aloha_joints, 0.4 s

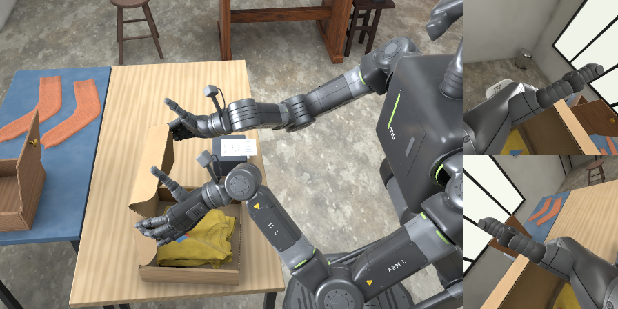R joints 45 12 -37 100 -8 -87 132, 628 -105 292, 79 45 -43, 37 -89 -26, 74, tips 123 19 41, 21 108 123, 4 108 125, -12 109 121, -34 116 93. L joints 48 14 -38 96 2 -79 127, 643 82 293, 70 -57 -43, -52 -82 26, 74, tips 123 -19 41, 21 -108 123, 4 -107 125, -13 -109 121, -34 -117 92. Torso joints 360. Base. Camera 509 689 1088, -4 -69 -73, -100 7 0
[0.837, 0.252, -0.664, 1.682, 0.033, -1.375, 2.221, 0.77, 0.123, -0.019, 0.041, 0.021, -0.108, 0.123, 0.004, -0.107, 0.125, -0.013, -0.109, 0.121, -0.034, -0.117, 0.092, 0.791, 0.215, -0.643, 1.744, -0.132, -1.524, 2.304, 0.77, 0.123, 0.019, 0.041, 0.021, 0.108, 0.123, 0.004, 0.108, 0.125, -0.012, 0.109, 0.121, -0.034, 0.116, 0.093, 0.360, 0.000, 0.000, 0.000]

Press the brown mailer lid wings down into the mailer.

[0.805, 0.289, -0.627, 1.728, 0.147, -1.300, 2.171, 0.75, 0.123, -0.018, 0.042, 0.021, -0.108, 0.124, 0.004, -0.107, 0.125, -0.012, -0.106, 0.122, -0.034, -0.117, 0.093, 0.760, 0.254, -0.613, 1.804, -0.027, -1.465, 2.279, 0.74, 0.123, 0.018, 0.041, 0.021, 0.107, 0.123, 0.004, 0.106, 0.125, -0.012, 0.107, 0.122, -0.033, 0.115, 0.093, 0.361, 0.000, 0.000, 0.000]
